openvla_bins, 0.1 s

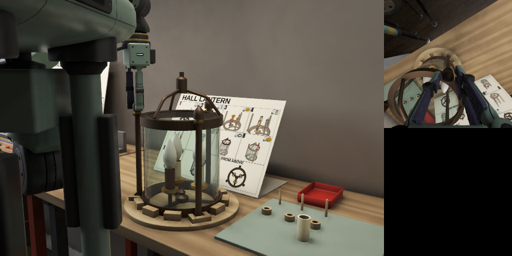R -142 -66 903, 0 98 17, -37 -16 92, 31. Base. Camera 367, 0 -98 -18

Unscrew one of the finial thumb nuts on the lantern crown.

128 128 128 128 128 128 66 128 128 128
